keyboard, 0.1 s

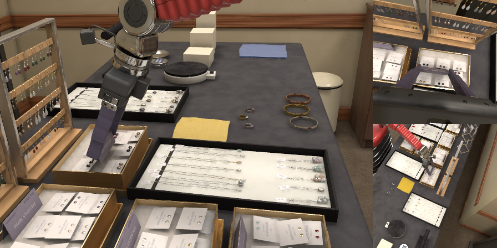R -179 366 703, -40 91 7, 15 -1 99, 90. Camera 1210, -1 43 90, 100 3 0

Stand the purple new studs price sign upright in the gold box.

> f4 x2
